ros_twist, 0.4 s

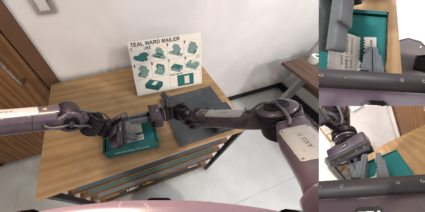R 466 113 150, -21 98 -1, 92 20 -34, 16. L 413 107 88, 14 -56 -81, -98 -21 -3, 0. Base. Head 0 53. Camera 131 1 690, 60 0 -80, 0 -100 0

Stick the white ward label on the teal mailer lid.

right_twist: {linear: {x: 0.016, y: -0.050, z: 0.001}, angular: {x: 0.00, y: 0.00, z: 0.00}}
right_gripper: {position: 0.016}
left_twist: {linear: {x: -0.001, y: 0.000, z: -0.006}, angular: {x: 0.02, y: 0.00, z: 0.00}}
left_gripper: {position: 0.005}
cmd_vel: {linear: {x: 0.000, y: 0.000}, angular: {z: 0.000}}
head: {pan: 0.00, tilt: 0.00}
